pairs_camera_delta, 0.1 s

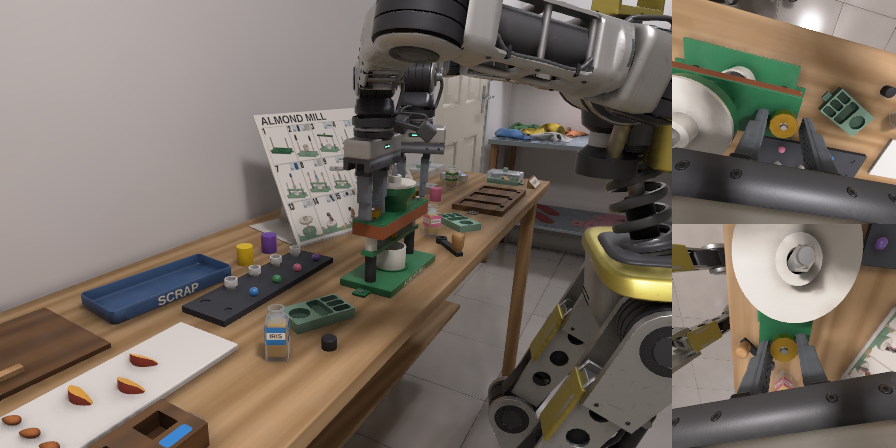R 145 -66 954, 0 95 31, -97 -7 22, 29. L 60 -24 825, 0 95 31, -53 26 -81, 37. Base. Camera 1193, 0 -95 -31

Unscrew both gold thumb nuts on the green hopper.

R: position x=+0 y=+0 z=+0 rotation rx=+0.1 ry=-25.7 rz=-8.3 grip=-10 | L: rotation rx=-0.1 ry=+16.2 rz=+5.2 | base forward=+0 left=+0 turn_left=+0.0
